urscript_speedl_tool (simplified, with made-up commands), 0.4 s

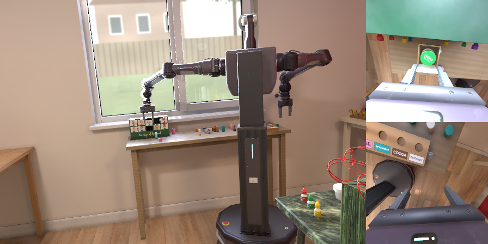R 741 360 1987, 0 100 0, 87 0 49, 90. L -284 332 2003, 0 100 0, 99 0 13, 51. Base. Camera 481, -1 17 98, 100 7 0

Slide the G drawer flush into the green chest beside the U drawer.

right: speedl(in_tool([0.000, 0.000, 0.000, 0.00, 0.00, 0.00]), a=5)
right: rq_move(46)
left: speedl(in_tool([0.062, 0.003, 0.003, 0.00, 0.00, -0.07]), a=5)
left: rq_move(155)
set_base([0.000, 0.000, 0.000])
